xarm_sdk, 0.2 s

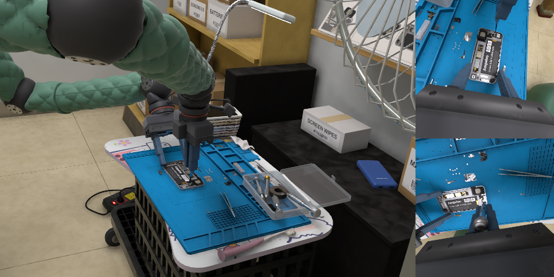R 760 -7 72, 0 0 -100, 39 -92 0, 10. L 729 104 24, 22 -64 -74, -94 -33 1, 57. Base. Camera 645 -1005 618, 14 89 -43, 99 -12 6
right.set_servo_cartesian([760.1, -6.9, 71.6, -179.8, -0.2, 22.9])
right.set_gripper_position(74)
left.set_servo_cartesian([728.7, 104.4, 24.1, 179.6, -42.4, -70.1])
left.set_gripper_position(437)
base.move(0.0, 0.0, 0.0)

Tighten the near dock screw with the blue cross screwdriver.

right.set_servo_cartesian([759.1, -5.4, 71.9, -179.8, -0.1, 49.9])
right.set_gripper_position(2)
left.set_servo_cartesian([728.8, 104.4, 21.6, 179.9, -42.1, -70.4])
left.set_gripper_position(438)
